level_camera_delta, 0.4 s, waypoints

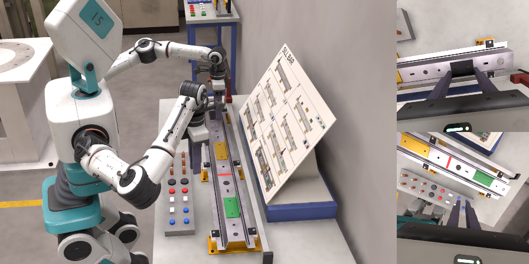R -30 768 975, 0 100 0, 33 0 -94, 16. L 59 878 1495, 0 100 0, -6 0 100, 69. Base. Camera 982, -2 55 84, 100 3 0

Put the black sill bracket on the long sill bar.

R500500500 L500505500500500500490 B500500500
